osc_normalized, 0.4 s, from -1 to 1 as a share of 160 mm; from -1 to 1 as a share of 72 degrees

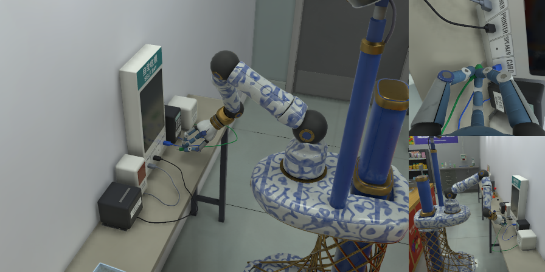R 527 -151 842, 70 30 -64, 63 -68 37, 5, tips 0 -12 146, 4 3 143, -10 9 147. Base. Camera 64 1328 1977, 21 -79 -57, -97 -26 0

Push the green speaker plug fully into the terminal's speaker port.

[0.103, 0.174, 0.010, 0.016, -0.009, -0.218, 1.00, 0.000, 0.000, 0.000, 0.000, 0.000, 0.000, 0.000, 0.000, 0.000, 0.000, 0.000, 0.000]
